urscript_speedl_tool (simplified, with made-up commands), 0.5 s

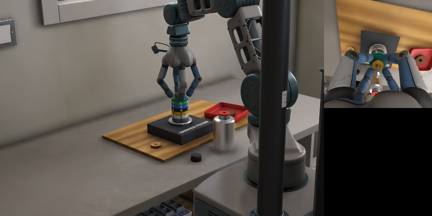R 40 546 1696, 0 100 0, 99 0 15, 42, tips 0 -31 157, 30 0 157, 0 30 157, -30 0 157. Base. Camera 702, -1 33 94, 100 3 0

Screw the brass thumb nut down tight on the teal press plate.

speedl(in_tool([0.000, 0.000, 0.000, -0.01, 0.00, -1.97]), a=5)
rq_move(181)
set_thumb([0.000, 0.002, 0.000])
set_index([-0.002, 0.000, 0.001])
set_middle([0.000, -0.004, 0.001])
set_ring([0.002, 0.000, 0.000])
set_base([0.000, 0.000, 0.000])
